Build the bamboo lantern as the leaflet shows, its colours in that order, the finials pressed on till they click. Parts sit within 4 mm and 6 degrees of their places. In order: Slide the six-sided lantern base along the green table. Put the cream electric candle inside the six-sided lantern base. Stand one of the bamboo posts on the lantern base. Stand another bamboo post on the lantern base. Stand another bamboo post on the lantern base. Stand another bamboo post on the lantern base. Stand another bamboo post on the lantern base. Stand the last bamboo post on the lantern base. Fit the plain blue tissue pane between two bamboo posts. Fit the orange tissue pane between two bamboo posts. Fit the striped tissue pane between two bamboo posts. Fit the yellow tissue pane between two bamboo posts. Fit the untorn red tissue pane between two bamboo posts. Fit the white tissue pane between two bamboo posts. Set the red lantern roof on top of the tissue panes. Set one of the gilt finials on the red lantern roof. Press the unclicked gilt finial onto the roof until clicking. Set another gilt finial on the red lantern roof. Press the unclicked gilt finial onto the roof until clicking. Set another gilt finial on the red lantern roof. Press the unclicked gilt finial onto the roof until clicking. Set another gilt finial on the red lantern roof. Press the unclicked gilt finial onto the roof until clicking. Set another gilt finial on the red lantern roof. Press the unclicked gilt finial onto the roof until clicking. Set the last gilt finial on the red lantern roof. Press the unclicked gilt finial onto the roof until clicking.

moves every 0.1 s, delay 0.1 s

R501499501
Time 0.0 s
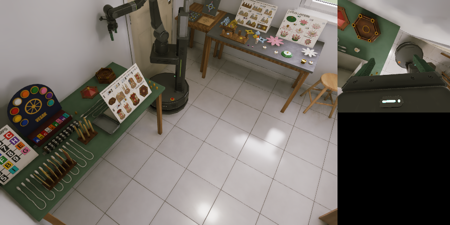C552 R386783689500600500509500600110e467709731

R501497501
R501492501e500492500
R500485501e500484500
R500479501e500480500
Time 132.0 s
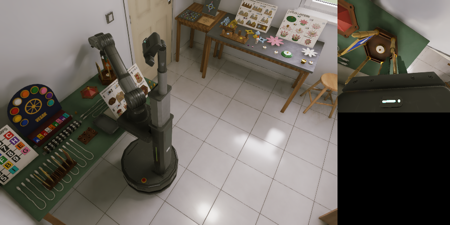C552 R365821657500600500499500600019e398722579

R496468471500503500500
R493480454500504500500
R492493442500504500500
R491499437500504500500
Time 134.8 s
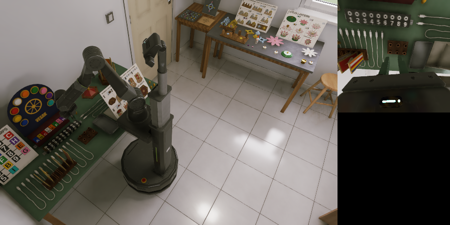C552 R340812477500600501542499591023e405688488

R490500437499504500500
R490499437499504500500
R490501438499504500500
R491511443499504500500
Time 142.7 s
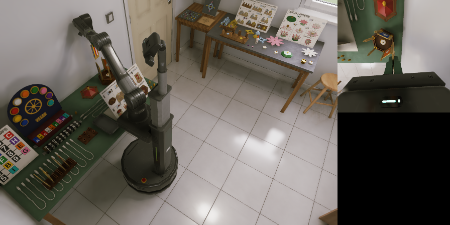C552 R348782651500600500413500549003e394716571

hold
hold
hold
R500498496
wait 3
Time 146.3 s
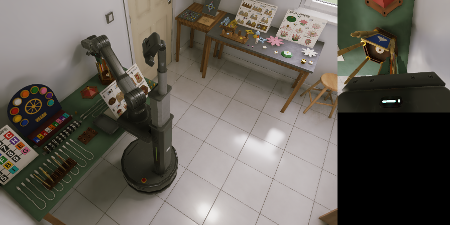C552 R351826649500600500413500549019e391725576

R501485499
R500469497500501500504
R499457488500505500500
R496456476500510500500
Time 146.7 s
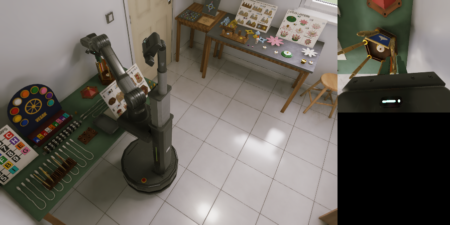C552 R351817648500600500414500551019e393719573

R493470458500512500500
R491488443500512500500
R490498438500511500500
R490501437500510500500
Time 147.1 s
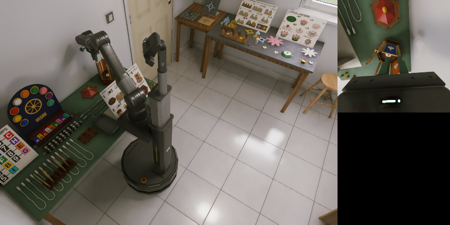C552 R348807628499600500424499565023e395705557

R491502437500510499500
R491502437499511500500
R490502437499511500500
R490502437499510500500
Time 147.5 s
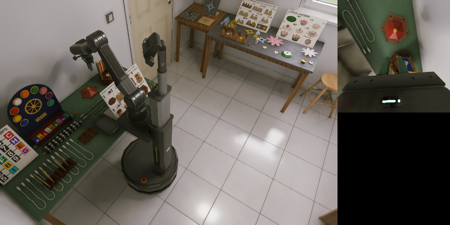C552 R344808601500600500436500577023e396697542

R491502437500510500500
R491502438500511500500
R491502438499511500500
R491503438499510500500
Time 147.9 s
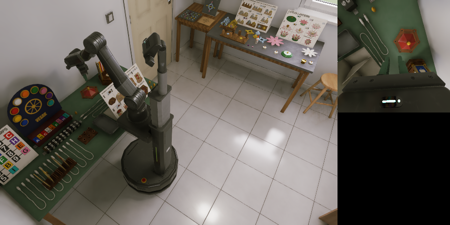C552 R339809573500600501449500586023e397692528

R490502438499510500500
R490502438499510500500
R491502438500510501500
R491502438500511501500
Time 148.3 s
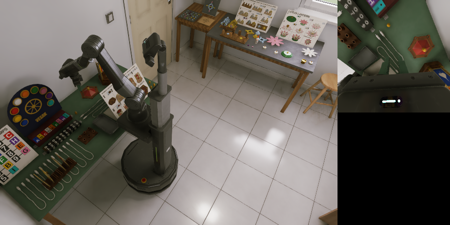C552 R335810548500600500462500592023e398690518

R491502438499511500500
R490502438499510500500
R490502438499510500500
R490502438499511500500
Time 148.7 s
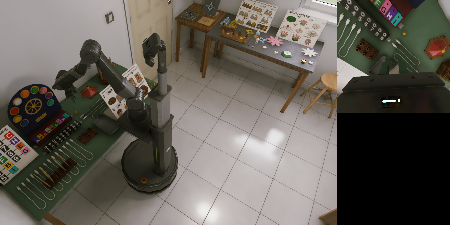C552 R330812517500600501479499598023e397690503

R490502438499511500500
R490502439499510500500
R490502439499510501500
R490502438499511501500
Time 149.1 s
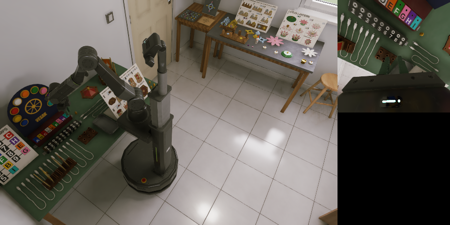C552 R326813489500600501496499600023e395692490

R490502438499511500500
R490502439499510500500
R490502438499510500500
R490502438499510500500
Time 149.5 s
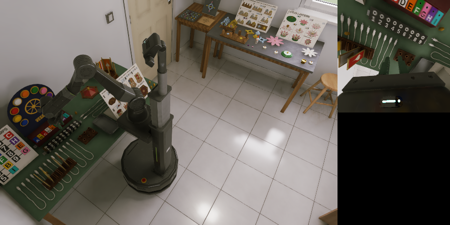C552 R322814465500600501510499599023e392696480

R490502439499510500500
R490502439500511500500
R490502438500511501500
R490503438499510501500
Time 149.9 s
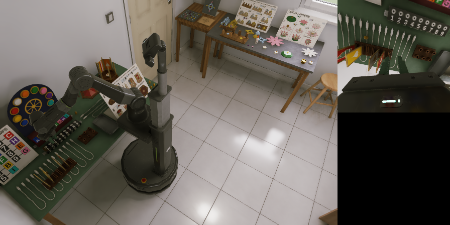C552 R317815434500600501529499596023e388706462

R490502439499510500500
R490502440499510500500
R491505442499511500500
R492509447499510500500
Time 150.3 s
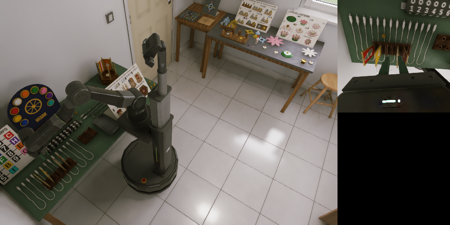C552 R314816409500600501541499591023e385716451

R495517464499508501500
R498522483499507501500
R499514496
R500504500500501500500
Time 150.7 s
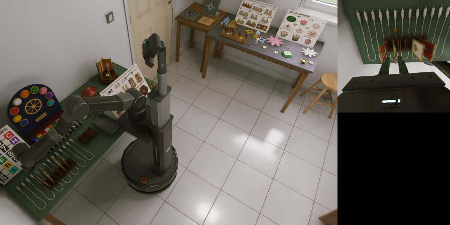C552 R311824393500600500554500584023e382729441

hold
hold
R500499501
hold
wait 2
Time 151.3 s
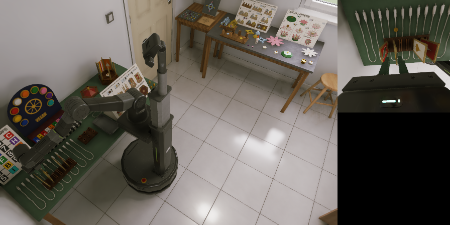C552 R311825392500600500554500584023e382730441

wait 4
R501499503
hold
R501499502
hold
hold
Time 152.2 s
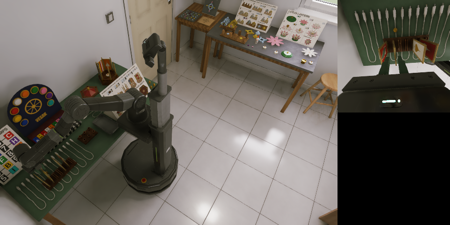C552 R311825393500600500554500584023e382730441

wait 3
R501507501
R500515501
R500519501
R500517501
R501510501
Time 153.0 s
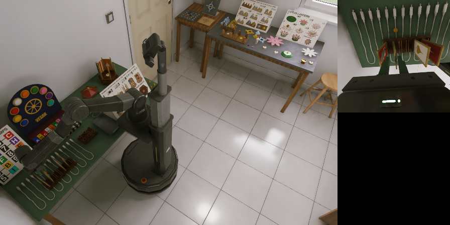C552 R311831393500600501554499584023e381733440

hold
hold
R501499501500500500477
hold
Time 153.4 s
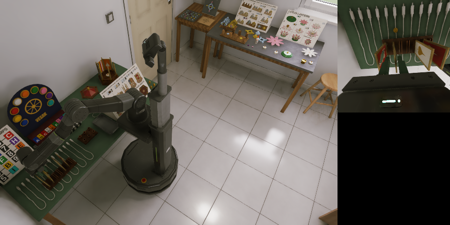C552 R311833393500600501554500584023e381734440

hold
hold
hold
hold
hold
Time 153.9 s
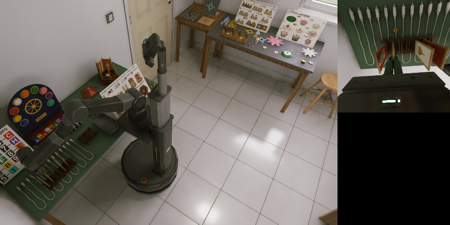C552 R311833393500600501554500584003e381734440

hold
R500485501
R500470501
R501454501
R501443501
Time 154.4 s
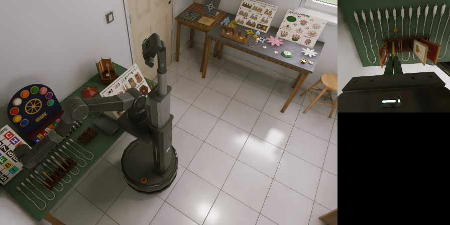C552 R311824393500600501554500584003e382731441

R501436501
R501439503
R504449513500498500500
R507462527500496500500
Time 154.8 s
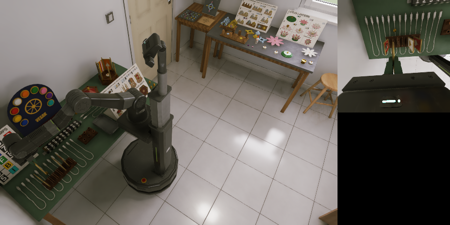C552 R311795395500600500553500585003e387718447

R511478544500496500500
R514491555500496500500
R516497560500496500500
R516497561500496499500
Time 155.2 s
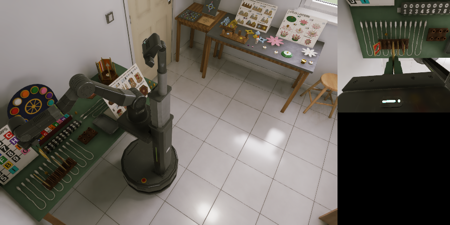C552 R316790414499600500548501588003e392706458

R515497561501495499500
R515497561501495500500
R516497561500496500500
R516497561500496500500
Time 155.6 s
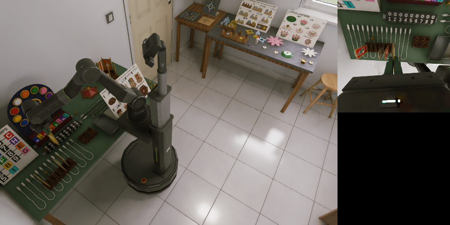C552 R323789445500600499541501591003e402692477

R516497560501496500500
R516497560501496500500
R515497560501496500500
R515497561501496500500
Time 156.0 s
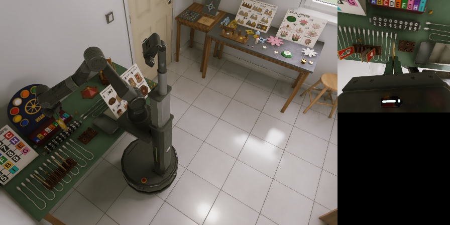C552 R330788472500600500535500594003e410685490

R515497561501496500500
R516497561500496500500
R516497560500495500500
R515496561501495500500
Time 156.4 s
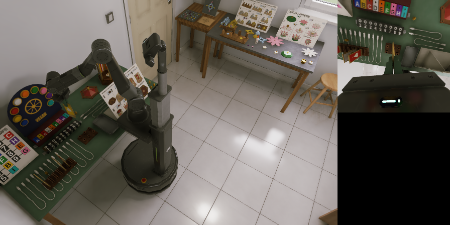C552 R336787499499600499529501596003e417681500

R515497561501496500500
R515497561501496500500
R515497561501496500500
R515497561501496499500
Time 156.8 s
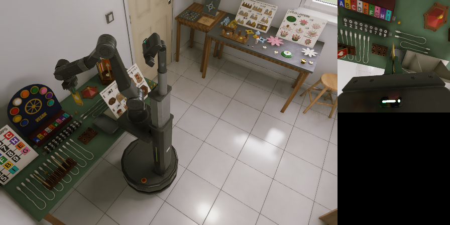C552 R342786522499600499523501597003e421680506

R515497561501496499500
R514497561501496500500
R515497561501496500500
R515497561501495500500
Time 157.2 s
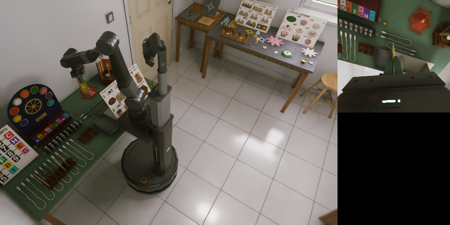C552 R349785549500600499517501599003e421680513

R515497561501495500500
R514497561501496500500
R514497561501496500500
R515497561501496499500
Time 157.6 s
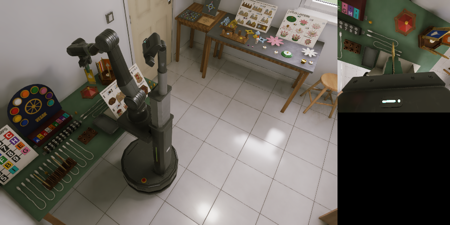C552 R356783579499600499509501600003e418682525

R515497562501496499500
R514497562501496500500
R514497560501496500500
R514497556501496500500
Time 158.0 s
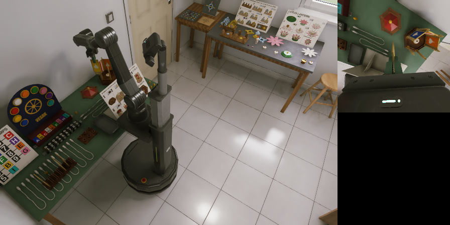C552 R362782607500600499503501600003e413687538

R512498546501497500500
R509498533501498500500
R504498516
hold
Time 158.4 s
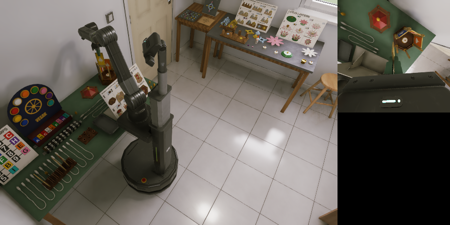C552 R366782622500600500500500600003e412691546

R500499499
R500499499500499500500
hold
hold
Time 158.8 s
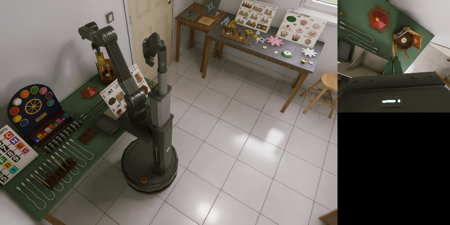C552 R366782622500600500499500600003e412691547

hold
hold
R500500497
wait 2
R501499498
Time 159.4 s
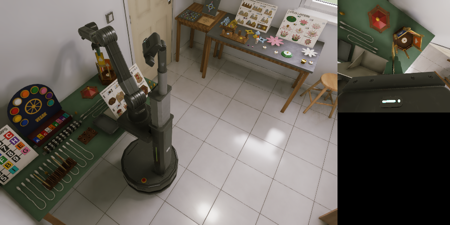C552 R366782622500600500499500600003e411691547

hold
hold
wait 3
R500512501
R500528502
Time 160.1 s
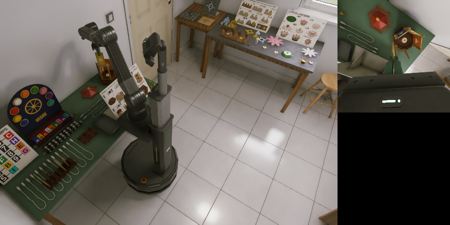C552 R366782621500600500499500600003e412691547

R500544504
R501554505
R501557505
R500552504
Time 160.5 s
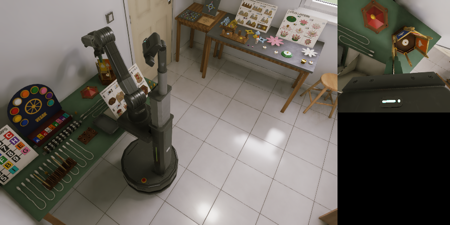C552 R366807624500600500499500600003e405699556

R501539502
R501525501
R501517500
R500514499
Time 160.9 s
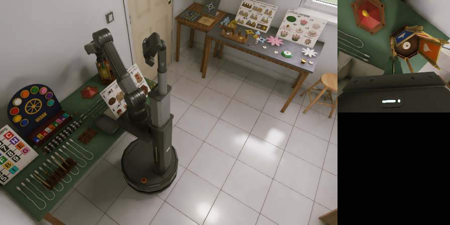C552 R366820625500600500499500600003e400704561

R500513499
R500512499
R501507499
hold
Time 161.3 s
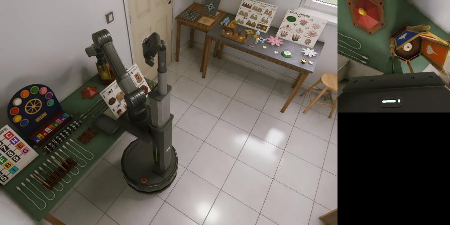C552 R366826625500600500499500600003e399706563

hold
hold
R500500499500500500516
hold
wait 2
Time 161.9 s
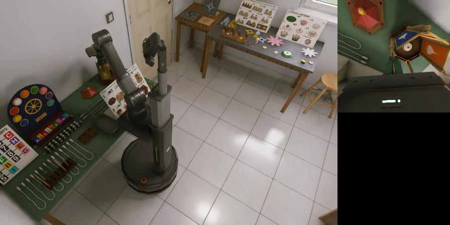C552 R366826625500600500499500600013e399706563

hold
hold
hold
R501484499
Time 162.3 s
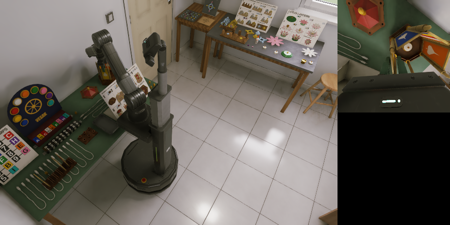C552 R366826625500600500499500600019e399706563

R500471497500501500504
R498472485500502500500
R495481470500503500500
R492490454500504500500
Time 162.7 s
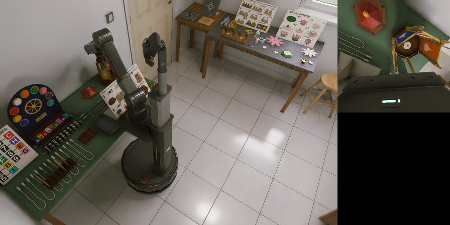C552 R365817623500600500500500600019e402702558

R490497442500505500500
R488500437500505500500
R488500436500505500500
R489500436500505500500
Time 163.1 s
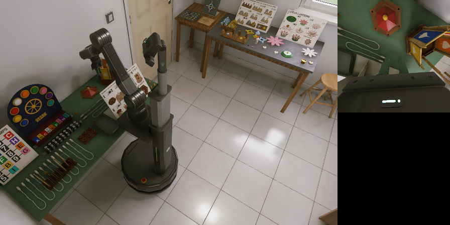C552 R360815596500600500508500600023e403692540

R490501437499505500500
R489501437499505500500
R489500437499505500500
R489500437499504500500
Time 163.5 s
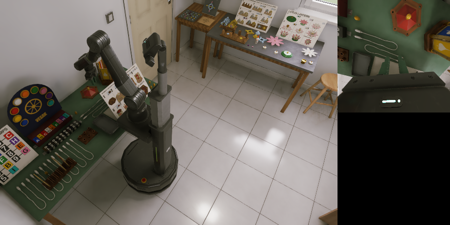C552 R356815571500600501515499599023e403689529

R489501437499504501500
R489500437500505501500
R489500437500505500500
R489500437499505500500
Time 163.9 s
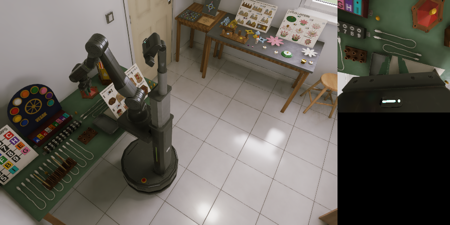C552 R350816539500600501523499597023e405686512

R489501437499505500500
R488500437499505500500
R488500437499505500500
R489500438499505501500
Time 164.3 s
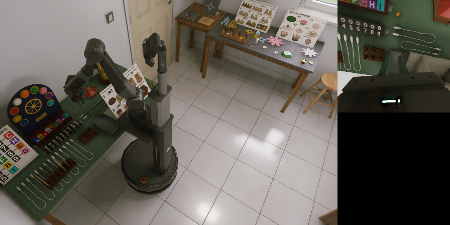C552 R345816511500600501531499595023e404686500

R488501438499505501500
R488501437499505500500
R488500437499504500500
R488500438499504500500
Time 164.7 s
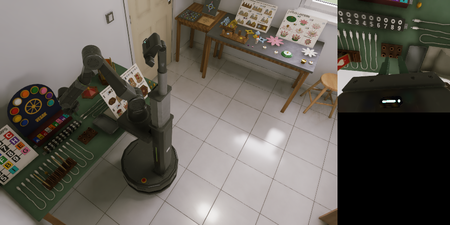C552 R341816487500600501538499593023e402688491

R488500438499505500500
R488501437499505500500
R488501437499505500500
R488500438499505500500
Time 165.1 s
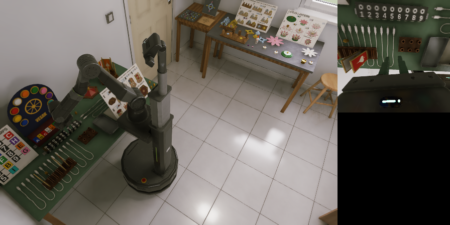C552 R336817459500600501544499590023e399693477

R488500438499505500500
R488503440499505501500
R490507446499505501500
R493515463499504500500
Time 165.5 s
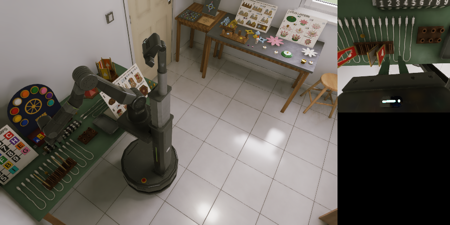C552 R331818431500600501551499586023e396701463

R497521482499503500500
R499515494
hold
R500500501
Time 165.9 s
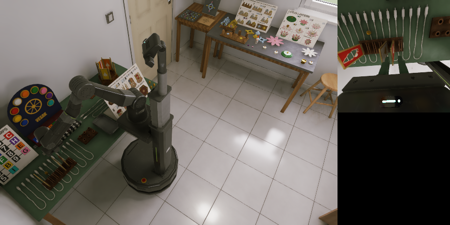C552 R329825420500600500555500583023e392708456

hold
hold
hold
R501499502
R501499503
